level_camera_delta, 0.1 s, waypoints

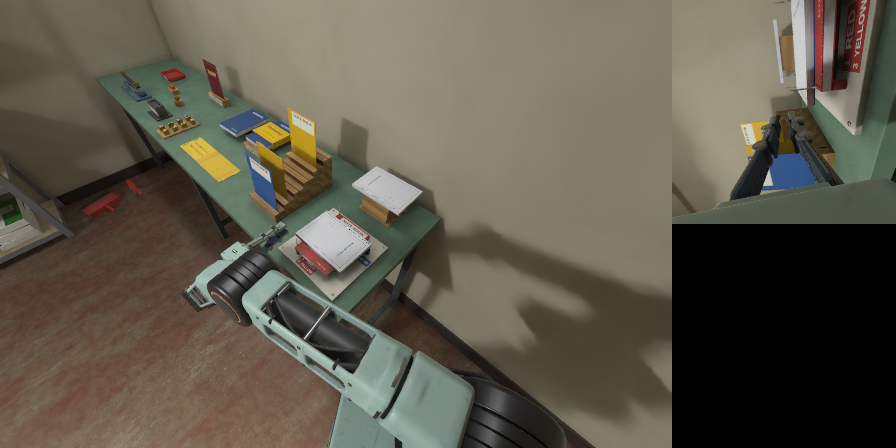R -175 648 515, 64 2 77, 10 99 -11, 16. Base. Head 16 50. Camera 758, 0 77 64, 100 0 0

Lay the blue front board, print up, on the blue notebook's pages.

R488492515489474478500 B500500500 E496500
